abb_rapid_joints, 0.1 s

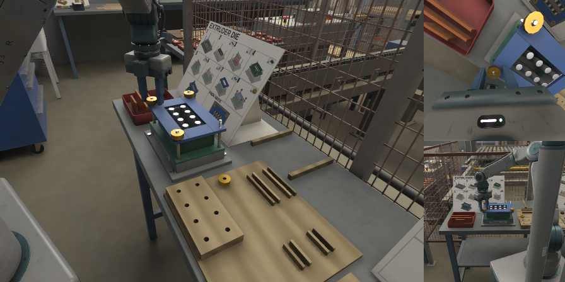R joints 28 36 60 103 -36 62 -153, 533 129 118, 0 -1 -100, 32 -95 1, 39. Torso joints 502. Base. Camera 143 -403 427, 64 51 -57, 64 -76 3
MoveAbsJ [27.8,36.4,59.9,102.9,-35.9,62.0,-153.3], vmax, fine, tool0;
g_MoveTo 39.0;
Set_torso [501.7];
Set_base [0.0,0.0,0.0];

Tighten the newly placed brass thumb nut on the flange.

MoveAbsJ [23.5,32.9,52.6,102.9,-30.2,59.4,-127.9], vmax, fine, tool0;
g_MoveTo 22.1;
Set_base [0.2,0.0,0.0];
